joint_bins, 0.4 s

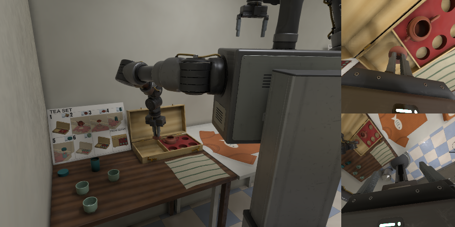R joints 167 -5 -147 82 -24 83 -171, 453 -65 673, 0 0 -100, 0 -100 0, 110. L joints 86 43 -115 80 -52 0 101, 591 373 105, 15 -8 -99, -47 -88 0, 12. Torso joints 821. Base. Camera -597 385 619, 95 -7 -31, -7 -100 2

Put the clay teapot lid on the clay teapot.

128 128 128 128 128 128 128 255 124 91 137 97 119 133 137 1 128 128 128 128
